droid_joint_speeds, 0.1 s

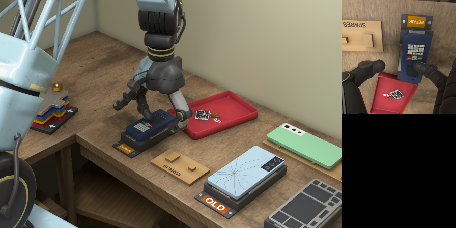R joints -3 37 11 110 -13 35 -59, 667 118 57, -1 -2 -100, 15 99 -2, 57, tips 0 -40 164, 30 121 161, 0 40 170, -30 125 157. Torso joints 475. Camera -268 -546 806, 70 47 -53, 57 -82 2

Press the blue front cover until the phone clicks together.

[-0.03, 0.03, 0.08, -0.05, 0.08, -0.04, 0.03, 0.61, 0.000, 0.000, 0.000, 0.000, 0.000, 0.000, 0.000, -0.010, -0.015, 0.000, 0.000, 0.000, 0.002]
